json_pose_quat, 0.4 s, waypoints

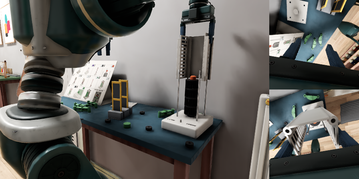R 472 -176 352, 0 0 -100, 9 -100 0, 99. L 326 260 313, 0 0 -100, -93 -38 0, 66. Base. Camera -184 -521 285, 67 72 -18, 73 -68 0
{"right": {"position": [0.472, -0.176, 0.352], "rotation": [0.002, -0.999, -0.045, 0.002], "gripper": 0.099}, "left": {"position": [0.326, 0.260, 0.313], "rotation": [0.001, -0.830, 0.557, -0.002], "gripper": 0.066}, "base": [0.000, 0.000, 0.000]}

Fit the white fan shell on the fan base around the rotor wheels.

{"right": {"position": [0.471, -0.175, 0.250], "rotation": [0.002, -0.999, -0.047, 0.002], "gripper": 0.093}, "left": {"rotation": [0.001, -0.831, 0.557, -0.001]}}
